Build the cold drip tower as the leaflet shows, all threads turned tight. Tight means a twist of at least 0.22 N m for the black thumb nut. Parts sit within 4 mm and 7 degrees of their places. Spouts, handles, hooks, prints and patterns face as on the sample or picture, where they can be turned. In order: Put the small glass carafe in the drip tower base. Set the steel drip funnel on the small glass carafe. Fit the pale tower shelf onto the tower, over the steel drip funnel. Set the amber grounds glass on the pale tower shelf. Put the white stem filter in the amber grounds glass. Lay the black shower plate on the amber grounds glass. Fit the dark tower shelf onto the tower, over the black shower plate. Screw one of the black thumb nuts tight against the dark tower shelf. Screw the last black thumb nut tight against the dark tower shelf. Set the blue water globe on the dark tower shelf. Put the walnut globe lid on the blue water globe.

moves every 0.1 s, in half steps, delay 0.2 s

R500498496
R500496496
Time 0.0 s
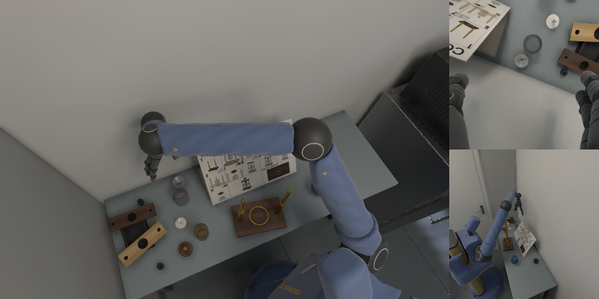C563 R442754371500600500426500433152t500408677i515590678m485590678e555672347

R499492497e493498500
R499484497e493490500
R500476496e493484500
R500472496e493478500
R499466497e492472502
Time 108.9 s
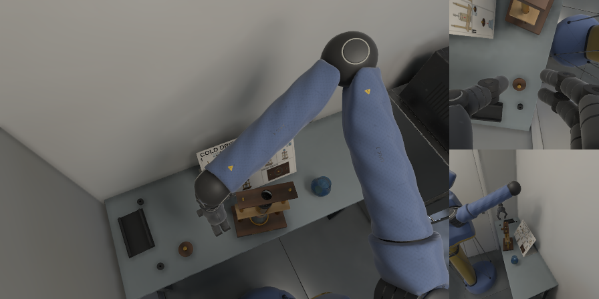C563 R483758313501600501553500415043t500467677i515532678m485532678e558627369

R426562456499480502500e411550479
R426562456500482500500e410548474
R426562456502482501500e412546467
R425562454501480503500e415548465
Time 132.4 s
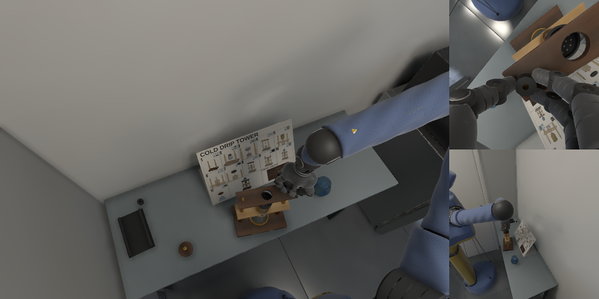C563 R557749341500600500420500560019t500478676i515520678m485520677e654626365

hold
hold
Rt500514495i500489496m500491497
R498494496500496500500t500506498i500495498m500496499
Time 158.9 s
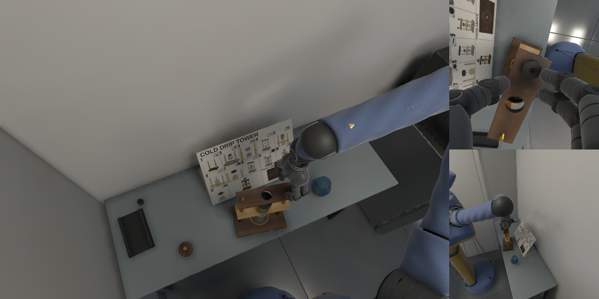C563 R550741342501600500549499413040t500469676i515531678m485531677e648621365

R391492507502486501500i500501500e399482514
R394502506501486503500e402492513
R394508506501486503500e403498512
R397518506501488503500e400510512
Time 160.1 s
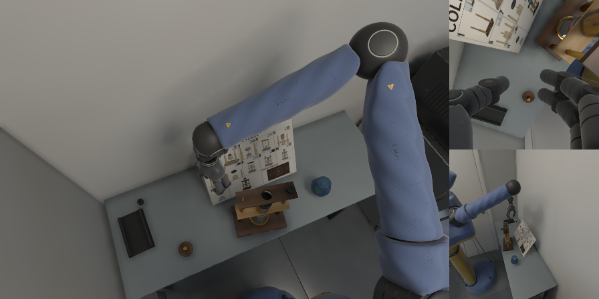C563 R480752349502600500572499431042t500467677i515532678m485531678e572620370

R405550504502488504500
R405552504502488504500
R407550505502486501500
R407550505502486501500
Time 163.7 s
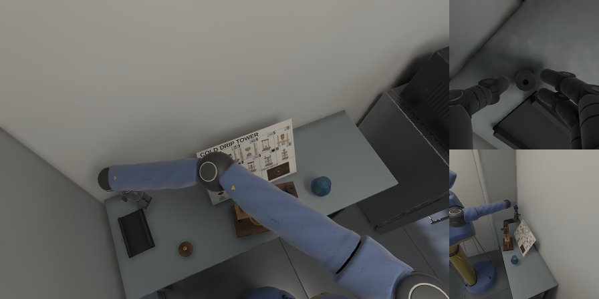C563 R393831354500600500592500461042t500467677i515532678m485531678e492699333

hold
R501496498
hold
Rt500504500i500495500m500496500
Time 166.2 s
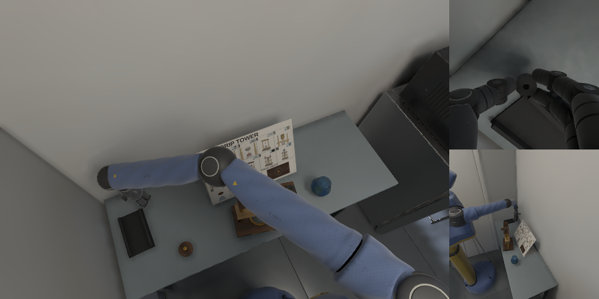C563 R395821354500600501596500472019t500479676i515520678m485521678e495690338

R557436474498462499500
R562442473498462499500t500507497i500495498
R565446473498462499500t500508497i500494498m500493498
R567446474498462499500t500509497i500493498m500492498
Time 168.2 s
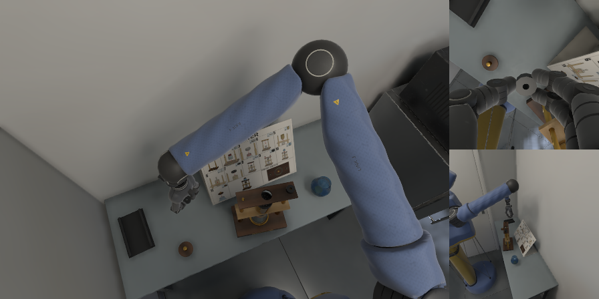C563 R463761334499600501542500591019t500479676i515520678m485521678e553621365

R573452490499462497500
R575454491499462497500t500506498
R574456492499462497500
R575460493499464497500
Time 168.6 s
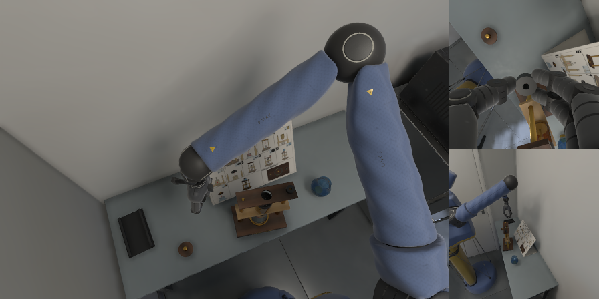C563 R479751332499600500515500599020t500479676i515520678m485521678e569610364

R578462493498462499500e579470496
R578466493498462499500
R579470496501462498500
R578474497501464498500
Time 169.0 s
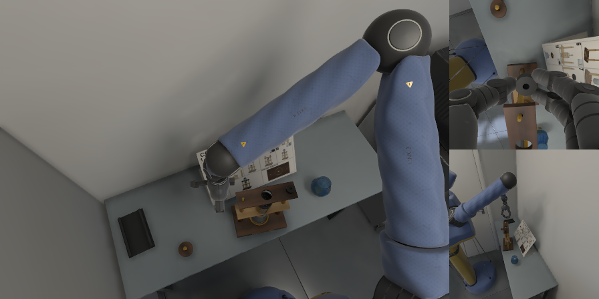C563 R496743331500600500486500599020t500479676i515520678m485521678e586603363

R570484497499468497500i500496499m500495498
R559496497499472497500e558500502
R535516496498478499500e528508504
R514526497500482500500e505516510
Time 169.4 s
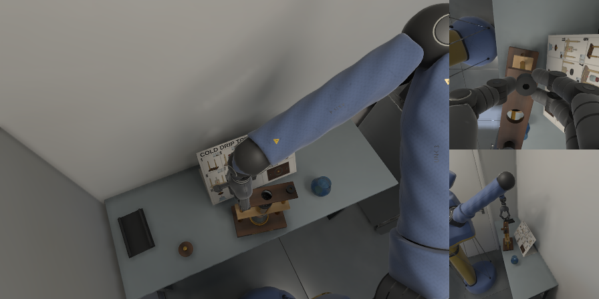C563 R512740331500600500463500593020t500479676i515520678m485522678e601601362

R502520497501490498500t500507498m500494499
hold
hold
Rt500504499i500497499m500495499
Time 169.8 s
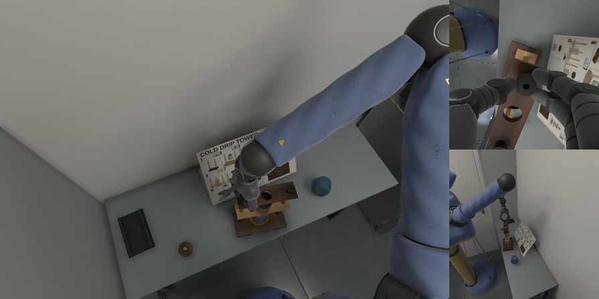C563 R514744332500600500455500589020t500479676i515520678m485522678e601603363

Rt500503499i500498499m500496499
Rt500502499
Ri500499500m500497499
R496498495
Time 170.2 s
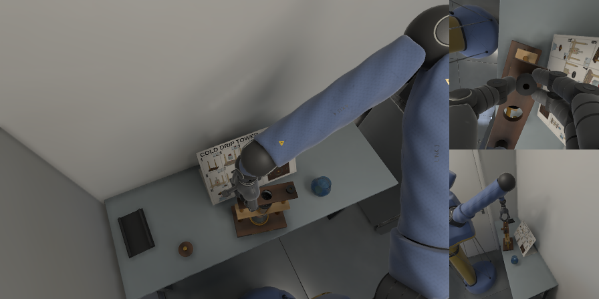C563 R514744331500600500455500589020t500478677i515520678m485522678e601602363

hold
Rt500503499i500498499
hold
Rm500496498
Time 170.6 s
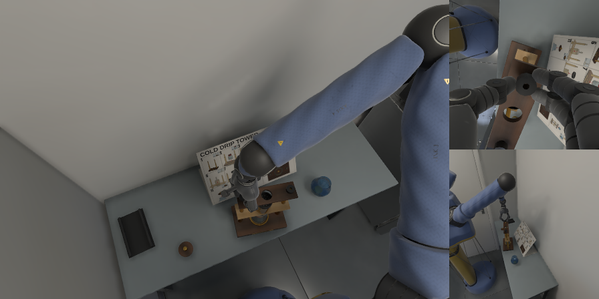C563 R513744331501600500455500589021t500478676i515520678m485522678e601602363

R499500497t500504499
R498502496t500505498i500497499m500495498
R498506496t500506498i500496499
R499506497t500507498i500495499m500494499
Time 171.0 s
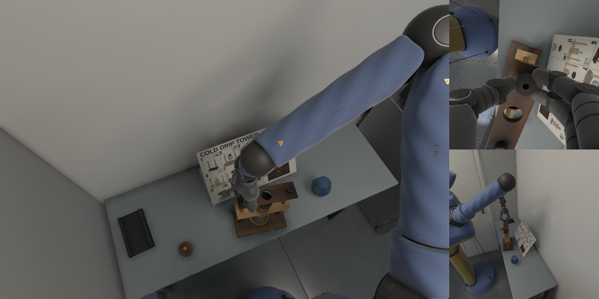C563 R514745331500600500455500589020t500478676i515520678m485522678e601603364

R499506497t500508497m500493498
R500506496
R500506496t500505498i500497499m500494498
R499506497t500504499m500495498
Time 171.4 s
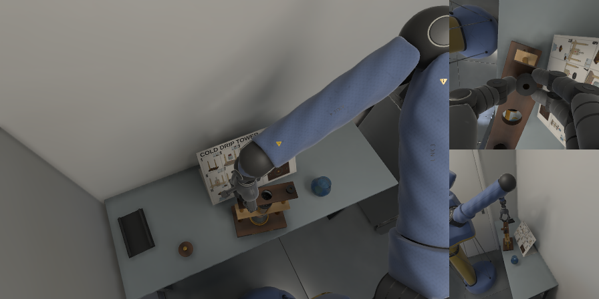C563 R513747331501600500455500589019t500479676i515520678m485521678e600604364

R499506497
R499506497
R500504496i500498499m500496499
R500498496t500506498i500497499m500495499
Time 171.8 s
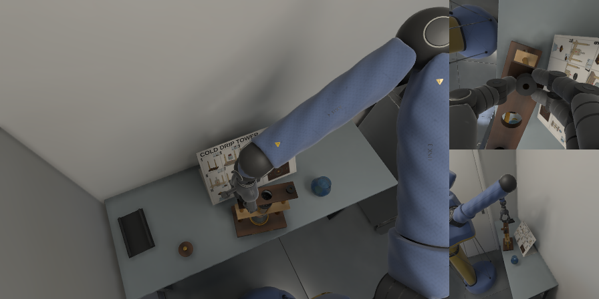C563 R513748331500600500455500589020t500478676i515520678m485521678e599605365

Rt500507498i500496499
Rt500506498m500494498
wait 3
R499498497500528500500
R498498496500556500500
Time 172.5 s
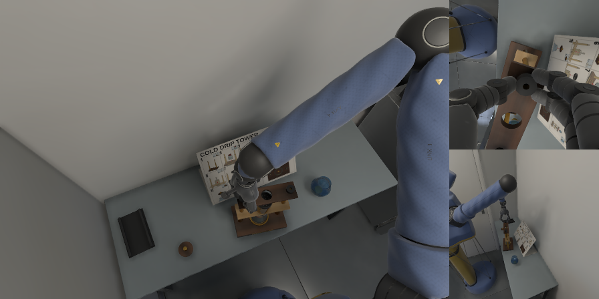C563 R513748331500600500455500589019t500479676i515520678m485521678e599605365

R498498496500576500500e515546529
R498498496500590500500
R498498496500596500500
R498498496501596498500
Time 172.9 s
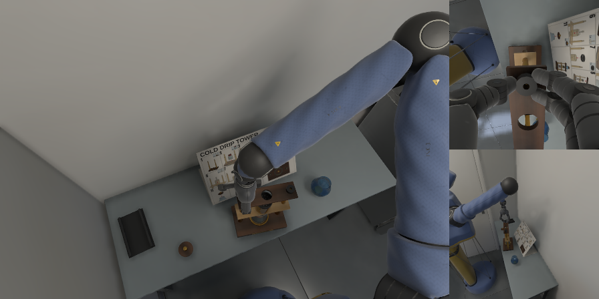C563 R513748331500600500506500600019t500479676i515520678m485521678e601612369

R498498496501594498500e503514507
R498498496500594500500e505508503
R498498496500596500500
R498498499500596500500e506514506
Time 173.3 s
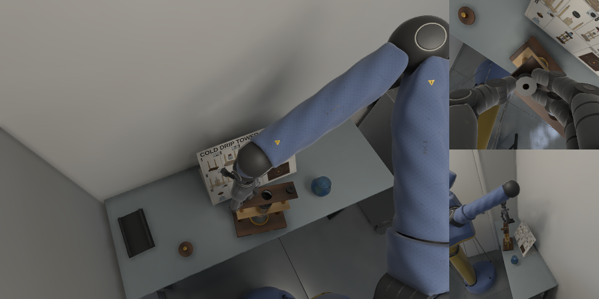C563 R513748332500600500570500571019t500479676i515520678m485521678e601614370

R498498499500596500500
R499498497500596500500e507512504
R499498497501596498500
R499498497501596498500
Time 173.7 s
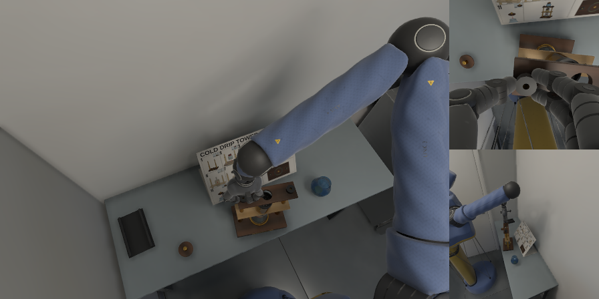C563 R512748332500600500600500508019t500479676i515520678m485521678e601616371

R499498497500596500500e510514506
R499498497500596500500
R501498498500596500500e508512505
R501498498500596500500
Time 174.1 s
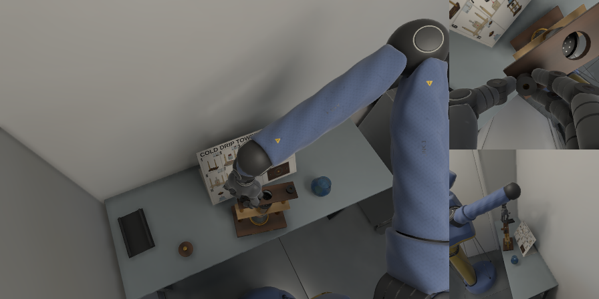C563 R513748333500600500585500448019t500479676i515520678m485521678e602617372

R499498497500596500500
R499498497501596498500e506512506
R502498497501596498500
R500498496500596500500e510510504
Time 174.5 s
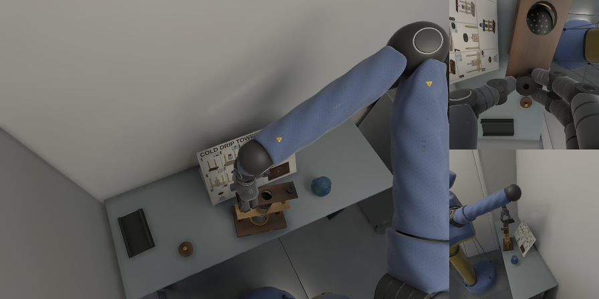C563 R513748333500600500521500402019t500479676i515520678m485521678e603619373

R500498496500596500500
R500498496500596500500e508512505
R500498496500598500500
R500498496500596500500e511512505
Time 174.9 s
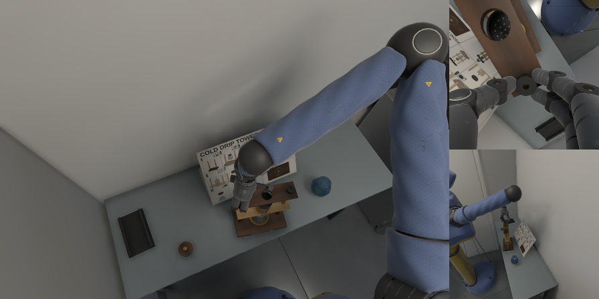C563 R513749333500600500452500412019t500479676i515520678m485521678e603621374

R500498496500596500500
R500498496501596498500e504512505
R499498494501598498500e504510505
R499498494500596500500
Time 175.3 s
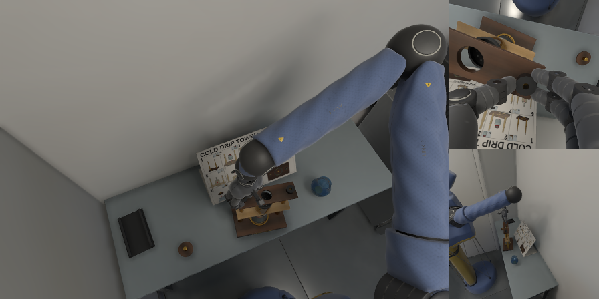C563 R514749332500600500406500466019t500479676i515520678m485521678e604623375

R499498494500596500500e508510505
R499498494500594500500e503498499
R499498494500582500500e502488494
R499498494500566500500
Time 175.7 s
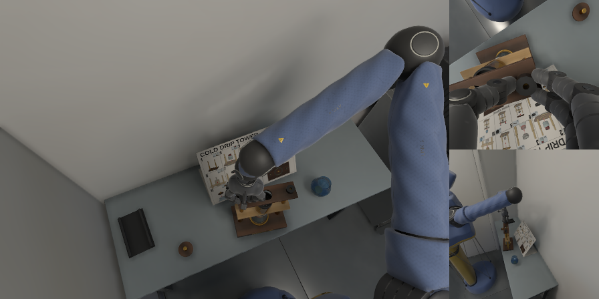C563 R514749332500600500406500535019t500478676i515519678m485521677e604623375

R500498496500536500500
hold
hold
Ri500497499m500496499
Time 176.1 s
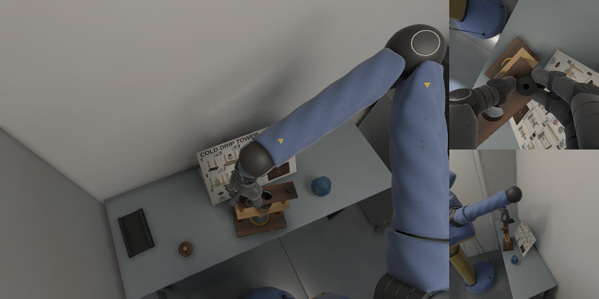C563 R514749332500600500421500562019t500479676i515520678m485521677e604622375

Rt500503499i500498499m500498499
R500498496501496498500t500499500i500499500m500500499
Rt500498500i500501500m500501500
R499498497500492500500t500497500i500503500m500502500
R499498497500470500500t500496500i500504500m500504500
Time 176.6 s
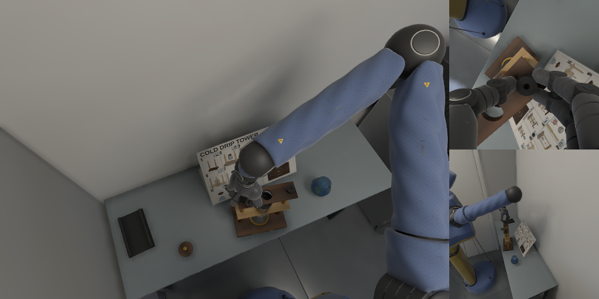C563 R514749331500600500420500560022t500478676i515521678m485523677e603622374

R499498497500444500500t500495500i500506500m500505500e506498499
R499498497500424500500i500506500m500506501
R498498499500412500500i500503500m500503501e507496500
R498498499500406500500m500500501
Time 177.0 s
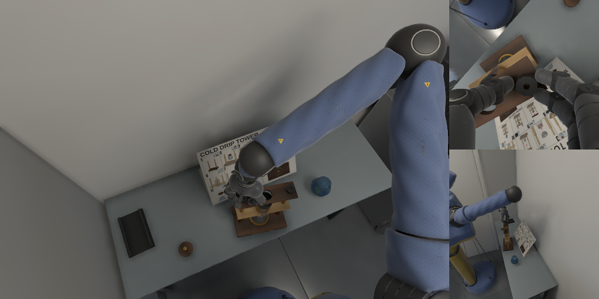C563 R514749332500600500404500527032t500473676i515526678m485527678e603621374

R498498499500406500500m500499500e507496500
R499498497500406500500
R498498499500404500500e506494499
R498498499500404500500
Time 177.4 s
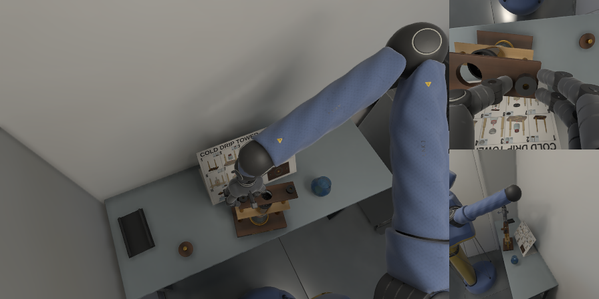C563 R514749332501600500409500459033t500472676i515528678m485527678e603620373

R498498499502406501500e506496499
R498498496502406501500
R498498496500404500500e504496498
R497498498500404500500
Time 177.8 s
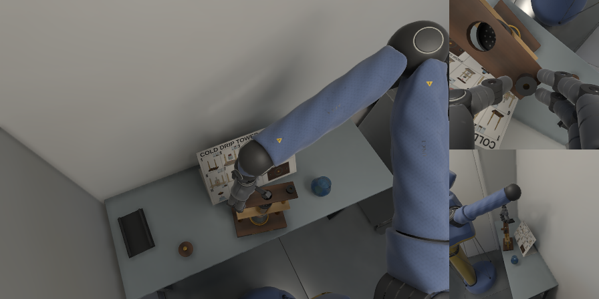C563 R513749333500600500458500409033t500472676i515528678m485527678e603618373

R497496498500404500500e501498498
R496496495500404500500e501494498
R496498495500406500500
R498498496500406500500e501496498
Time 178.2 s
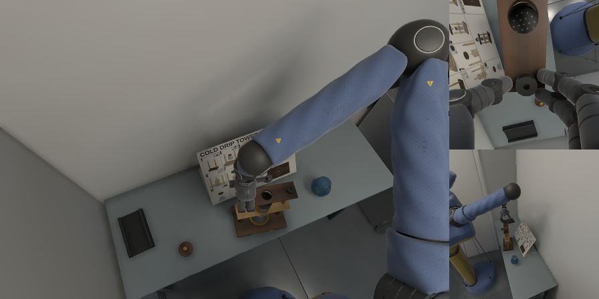C563 R513749333500600500528500404033t500472676i515528678m485527678e602616372

R498498496500404500500
R499498494500404500500e502494497
R497498493500404500500
R497496493499406502500e504494498
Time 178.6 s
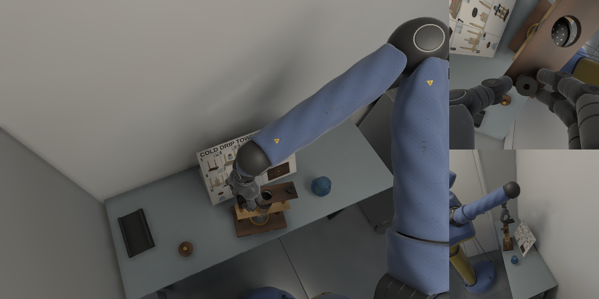C563 R513749333501600500584499446033t500472676i515528678m485527678e601615371

R499498494499406502500
R500498493502404501500e502494497
R500498493502406501500
R499496494500406500500e504494498
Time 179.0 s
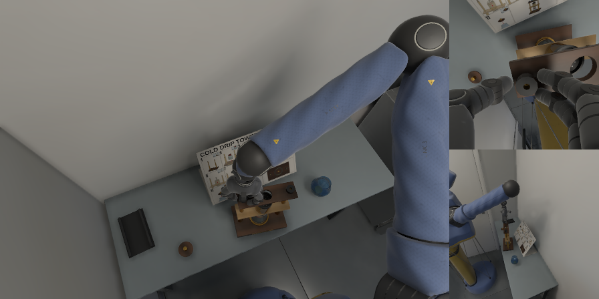C563 R512749332500600500600500504033t500472676i515528678m485527678e600613370

R500498496500404500500
R502498494500404500500e504496498
R502498494500406500500
R500498496500406500500e504494498
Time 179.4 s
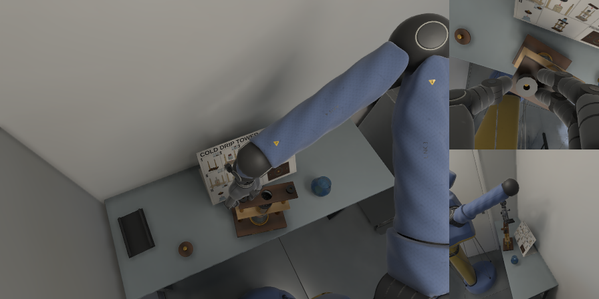C563 R512749331500600500566500575033t500472676i515528678m485527678e599611369

R502498497500406500500
R502498497500406500500e507494497
R502498497500408500500
R502496497500418500500
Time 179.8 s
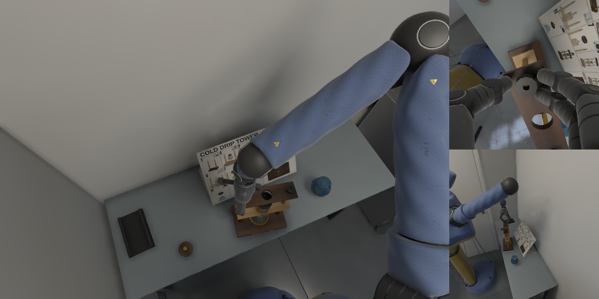C563 R513749331500600500502500600033t500472676i515528678m485527678e599609368

R502496497500436500500e507498500
R499498497500466500500
hold
R499498497500498500500
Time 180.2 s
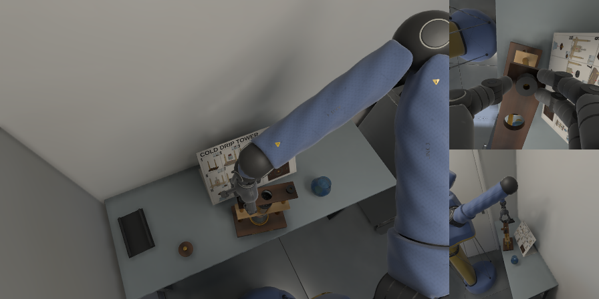C563 R513749331500600500457500590033t500472676i515528678m485527678e599608367

hold
hold
R499498497500502500500t500504500i500495500m500495500
hold
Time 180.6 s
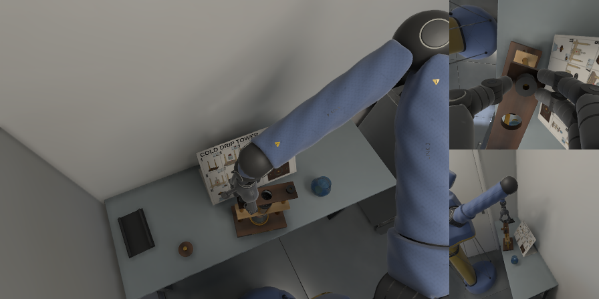C563 R513749331500600500456500590033t500472676i515528678m485527678e599608367

R498496496500502500500t500504500i500495500m500495500
R498496496500506500500t500501500i500499500m500499500
R499496497502528501500t500507498i500495498m500495498
R499498497502554501500t500517493i500487495m500487495e505508503
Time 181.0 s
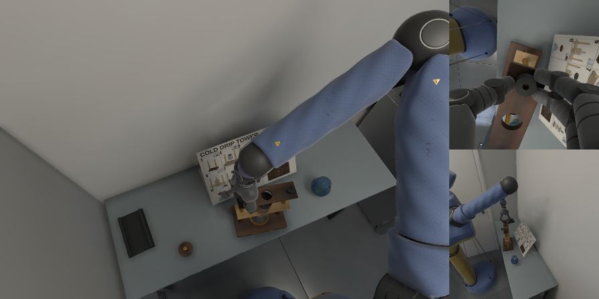C563 R513749331500600500458500591025t500475676i515523678m485523678e600608367

R498498496500576500500t500527488i500480492m500479492
R497496498500590500500t500527487i500480492m500479491e504510505
R497496498501594498500m500479492
R497496498501594498500t500526488i500482493
